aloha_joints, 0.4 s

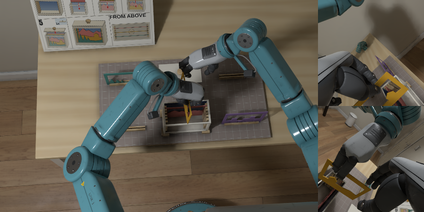R joints 65 2 -37 61 68 -87 -48, 534 15 314, 0 5 -100, 3 100 5, 38, tips 15 21 125, 21 74 126, 4 74 126. L joints 56 23 -48 91 79 -81 -41, 460 48 274, 3 -4 -100, 3 100 -4, 0, tips 15 -40 124, 21 -53 125, 4 -52 126. Torso joints 434. Base. Camera 93 176 1429, 30 -3 -95, -10 -99 0
[0.975, 0.403, -0.836, 1.591, 1.374, -1.417, -0.719, 0.00, 0.015, -0.040, 0.124, 0.021, -0.053, 0.125, 0.004, -0.052, 0.126, 1.143, 0.039, -0.654, 1.072, 1.194, -1.525, -0.843, 0.40, 0.015, 0.021, 0.125, 0.021, 0.074, 0.126, 0.004, 0.074, 0.126, 0.434, 0.000, 0.000, 0.000]

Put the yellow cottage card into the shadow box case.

[0.915, 0.433, -0.836, 1.738, 1.173, -1.328, -0.366, 0.00, 0.016, -0.046, 0.122, 0.021, -0.051, 0.124, 0.005, -0.049, 0.125, 1.062, 0.266, -0.559, 1.308, 1.245, -1.623, -0.770, 0.42, 0.015, 0.019, 0.125, 0.021, 0.075, 0.126, 0.004, 0.075, 0.126, 0.434, 0.000, 0.000, 0.000]
